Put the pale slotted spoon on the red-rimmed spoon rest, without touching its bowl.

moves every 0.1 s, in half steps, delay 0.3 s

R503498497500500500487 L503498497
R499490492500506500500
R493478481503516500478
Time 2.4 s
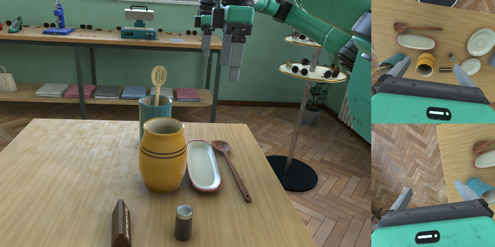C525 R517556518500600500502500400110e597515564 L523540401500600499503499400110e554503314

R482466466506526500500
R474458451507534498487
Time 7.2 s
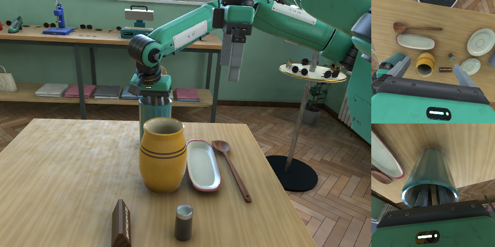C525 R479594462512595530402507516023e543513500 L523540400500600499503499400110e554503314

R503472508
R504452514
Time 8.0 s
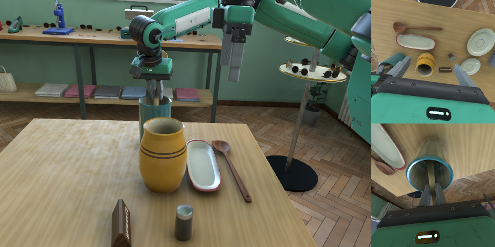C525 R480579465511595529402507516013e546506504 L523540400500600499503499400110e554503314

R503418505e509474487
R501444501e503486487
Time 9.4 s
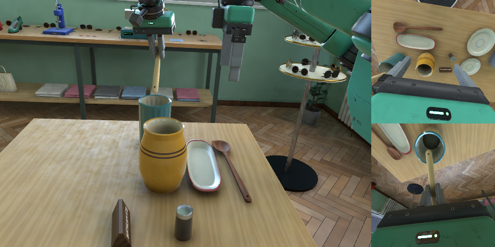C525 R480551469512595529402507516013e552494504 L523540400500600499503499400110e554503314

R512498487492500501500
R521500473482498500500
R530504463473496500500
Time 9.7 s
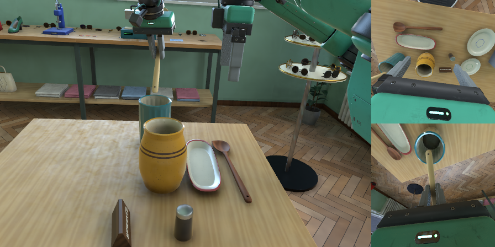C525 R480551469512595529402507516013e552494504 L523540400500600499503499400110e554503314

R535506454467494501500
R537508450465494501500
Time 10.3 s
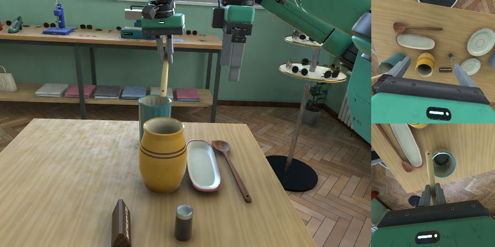C525 R486552460510599508401509511013e555496514 L523540400500600499503499400110e554503314

R535520451463494502500
R533522454465496504500
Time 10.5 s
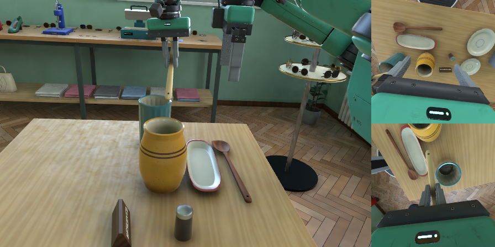C525 R491554453509599491401510507013e556499520 L523540400500600499503499400110e554503314

R531522456465496504500
R531524456463494505500
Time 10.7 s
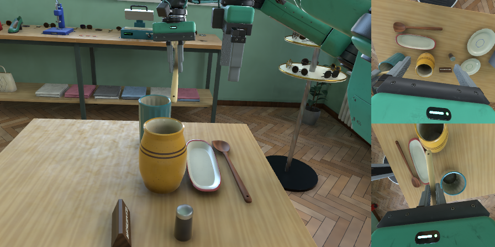C525 R495557447508597477401509503013e557501524 L523540400500600499503499400110e554503314

R530528457463494505500
R529530459463496505500
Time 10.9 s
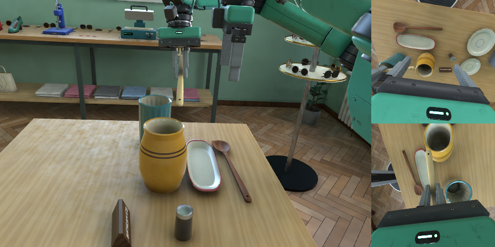C525 R497558443508594468400509501013e558506529 L523540400500600499503499400110e554503314

R527532460463496505500e507554528
R530540460469498505500e504552520
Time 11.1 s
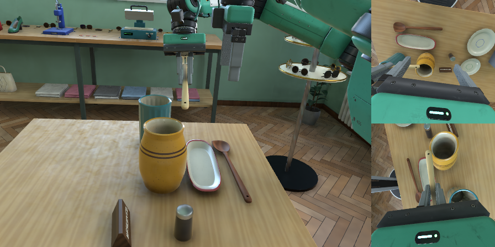C525 R501562437507588453400506497013e559511533 L523540400500600499503499400110e554503314

R533550460478498504500
R534568458487498502500
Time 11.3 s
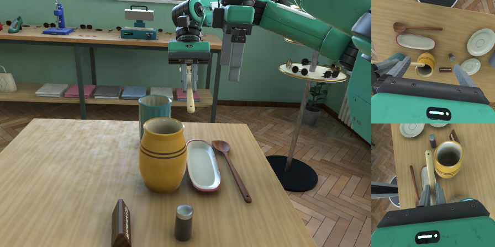C525 R504565433506581441400504495013e560518537 L523540400500600499503499400110e554503314

R533582460
R530592466
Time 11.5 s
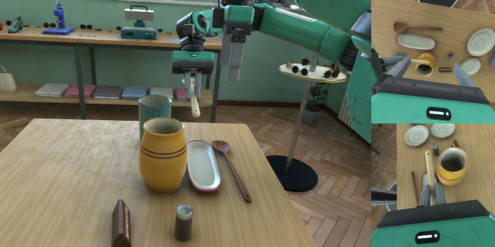C525 R507570428505573432400501494013e561523539 L523540401500600499503499400110e554503314

R524594473e483534483
R517590481
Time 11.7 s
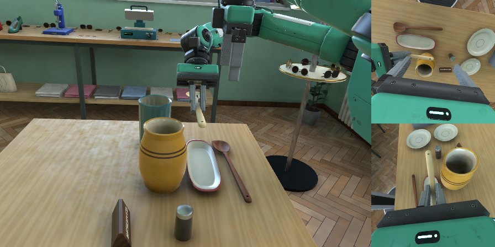C525 R511577424505569428400500493013e560528539 L523540401500600499503499400110e554503314

R511578488
R508562494
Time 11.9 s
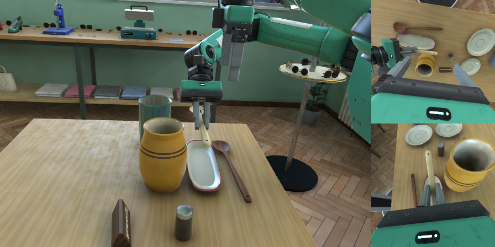C525 R514588420505569428400500493013e559533538 L523540400500600499503499400110e554503314

R504544498
R503522500
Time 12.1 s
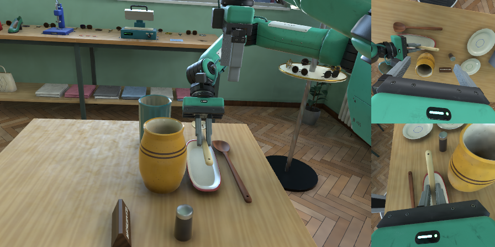C525 R515596418505569428400500493013e557536536 L523540400500600499503499400110e554504315

hold
hold
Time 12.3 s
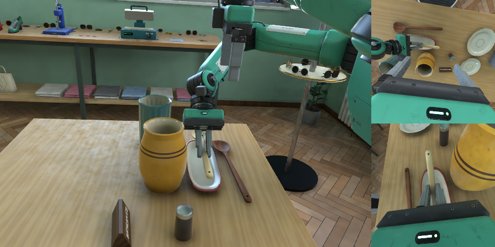C525 R516606417506569428400500492013e556540535 L523540400500600499503499400110e554504315

hold
hold
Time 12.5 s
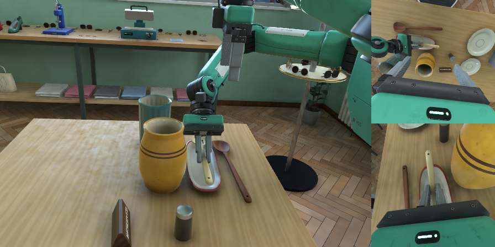C525 R516609417506569428400500493013e556542534 L523540400500600499503499400110e554504315

R500518497
R500538497
R501536499
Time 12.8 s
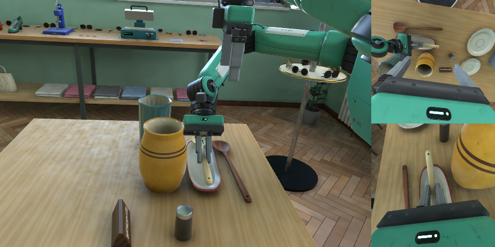C525 R517609417505569428400500493013e556542534 L523540400500600499503499400110e554504314

R501522499
hold
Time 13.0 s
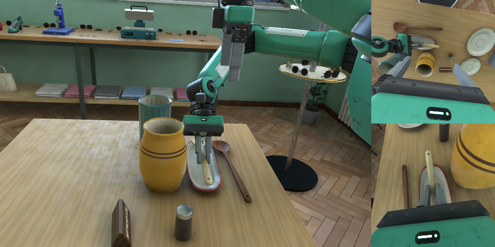C525 R516611417505569428400500493013e556543534 L523540400500600499503499400110e554504314

hold
hold
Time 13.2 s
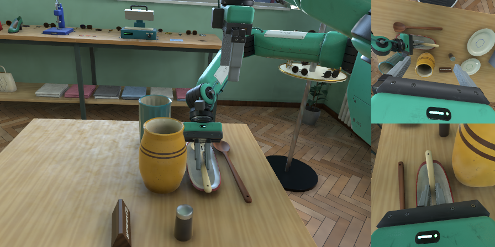C525 R516615417506569428400500492013e555546533 L523540400500600499503499400110e554504314

hold
R503500500500500500517
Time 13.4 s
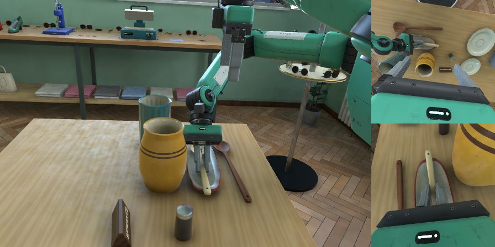C525 R516616417505569428400500493013e555547533 L523540400500600499503499400110e554504315

hold
hold
R501498499
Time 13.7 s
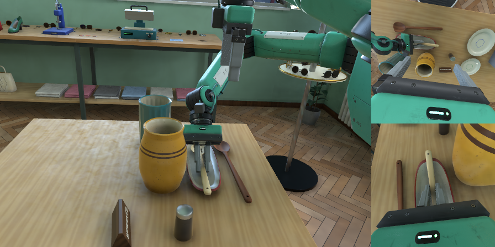C525 R516616417505569428400500493013e555547533 L523540400500600499503499400110e554504315

R501486499
R501462499
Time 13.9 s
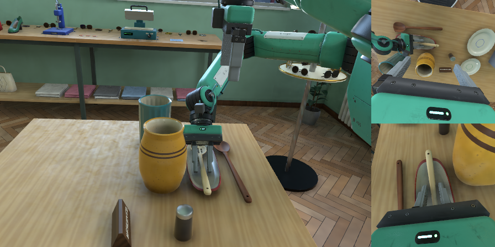C525 R516617417505569428400500493030e555547533 L523540400500600499503499400110e554504315

R507436507e506464511
R514416520e517452526
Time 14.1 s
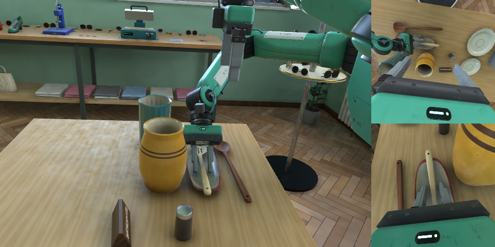C525 R516617417505569428400500493030e555547533 L523540400500600499503499400110e554504314

R519406533500500500540e528452535
R524408537500500500540e535458542
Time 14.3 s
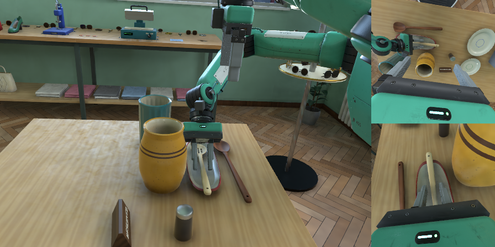C525 R516613417505569428400500493030e556545534 L523540400500600499503499400110e554504315

R522418533500500500540
R517436526500498500540
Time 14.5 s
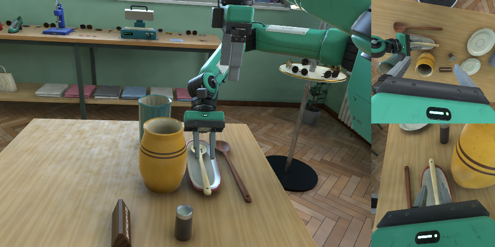C525 R517604419505569428400500493030e558539537 L523540400500600499503499400110e553503314

R511458515500498500531
R506482505
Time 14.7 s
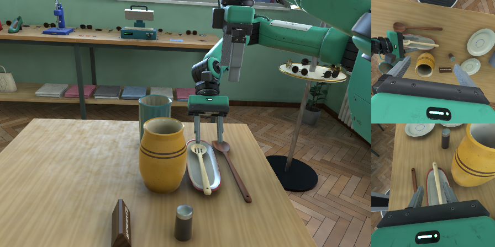C525 R519596422505569428400500493049e562534542 L523540400500600499503499400110e554503314

hold
hold
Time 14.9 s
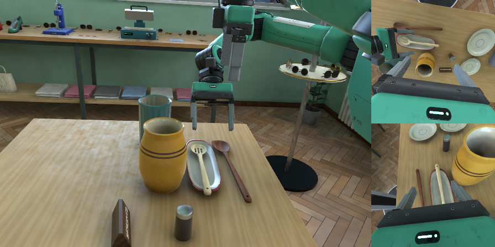C525 R521586426505569428400500493099e565531545 L523540400500600499503499400110e553503314

R501498499
hold
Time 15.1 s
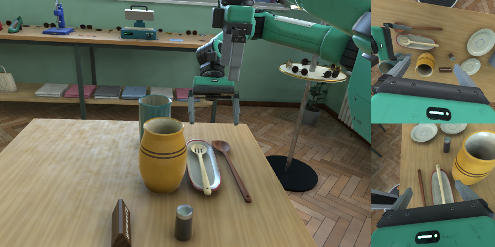C525 R522584427505569428400500493110e566530546 L523540400500600499503499400110e553503314

hold
R501498499
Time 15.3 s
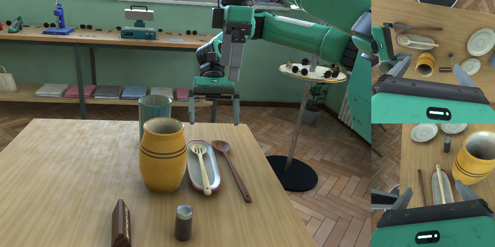C525 R522584427505569428400500493110e566530546 L523540400500600499503499400110e553503314

hold
hold
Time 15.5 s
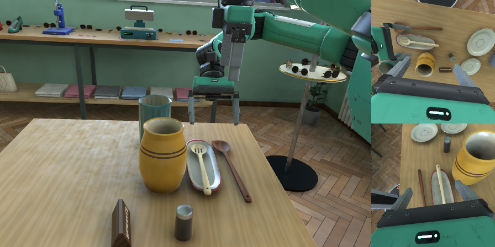C525 R522584427505569428400500493110e566530546 L523540400500600499503499400110e553503314

hold
hold
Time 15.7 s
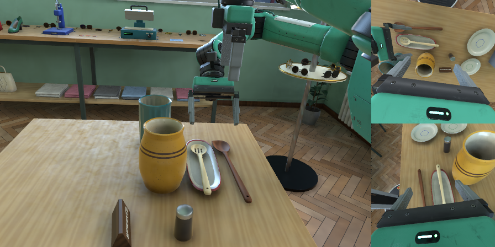C525 R522584427505569428400500493110e566530546 L523540400500600499503499400110e553503314

hold
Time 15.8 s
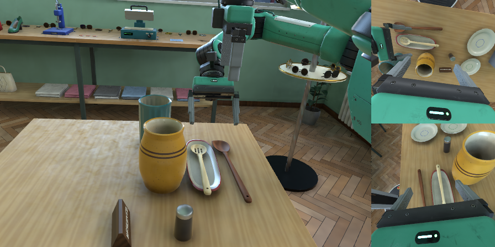C525 R522584427505569428400500493110e566530546 L523540400500600499503499400110e553503314

hold
R501498499
done
